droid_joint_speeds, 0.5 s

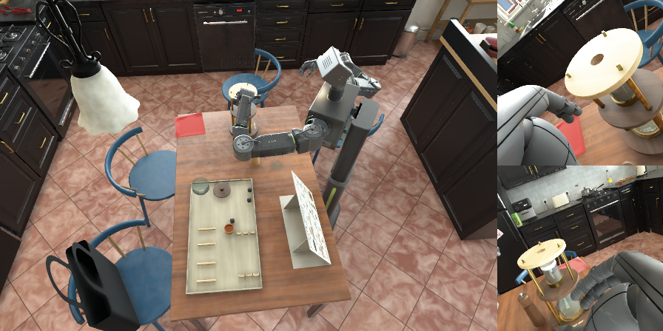R joints -49 43 67 130 120 -67 21, 301 -343 394, 8 86 -50, 100 -9 0, 27, tips 13 20 105, 18 59 106, 3 59 106, -11 60 102, -23 61 92. L joints 85 42 -77 113 71 -67 34, 509 58 376, 0 -3 -100, -78 63 -2, 81, tips 13 8 104, 20 -87 105, 5 -88 105, -9 -34 56, -18 -33 50. Torso joints 811. Base. Camera -83 1112 1516, 27 -52 -81, -89 -46 0

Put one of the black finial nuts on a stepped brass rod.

[0.00, -0.01, -0.03, -0.01, -0.01, 0.01, -0.03, 0.66, 0.000, 0.000, 0.000, 0.000, 0.000, 0.000, 0.000, 0.000, 0.000, 0.000, 0.000, 0.000, 0.000, 0.000, 0.000, -0.11, 0.47, 0.03, 0.29, 0.01, 0.08, -0.04, 0.00, 0.000, 0.000, 0.000, 0.000, 0.000, 0.000, 0.000, 0.000, 0.000, 0.000, 0.000, 0.000, 0.000, 0.000, 0.000, 0.009, 0.000, 0.000, 0.000]
